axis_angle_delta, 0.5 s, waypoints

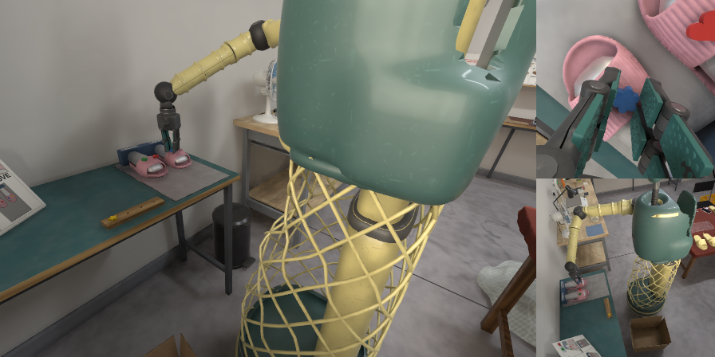R 755 -7 874, 0 0 -100, 88 48 0, 22. Base. Camera -172 645 1289, 47 -75 -46, -83 -56 7

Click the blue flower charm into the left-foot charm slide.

position: 0.0 0.1 -1.3; gripper: 0.0
base: 0.0 0.0 0.0
